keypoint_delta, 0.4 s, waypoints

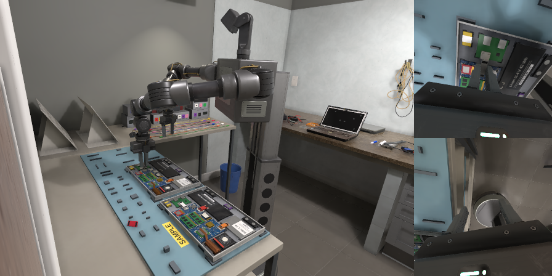R -229 474 1468, 0 100 0, 51 0 86, 70. L -290 511 1078, 0 100 0, 80 0 60, 13. Base. Camera 570, 2 32 95, 100 -5 0

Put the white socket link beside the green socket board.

R500499499 L497510506495499497503499503 B500500500
